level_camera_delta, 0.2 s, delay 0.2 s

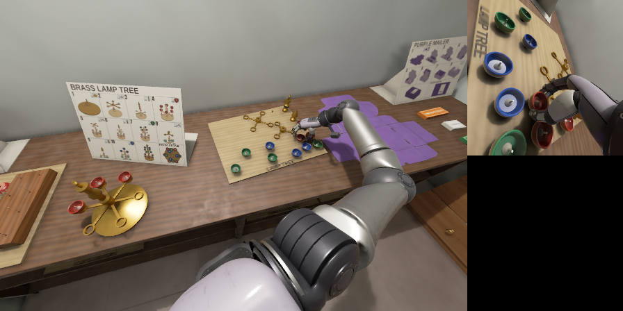R 305 524 485, 0 100 0, -89 0 46, 34, tips 13 15 105, 20 61 105, 5 61 105, -8 34 53. Base. Head -31 54. Camera 558, 0 81 59, 100 0 0

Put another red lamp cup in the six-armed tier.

R486470495500500500485t501513498i499493499m500493498r500500498 B500500500
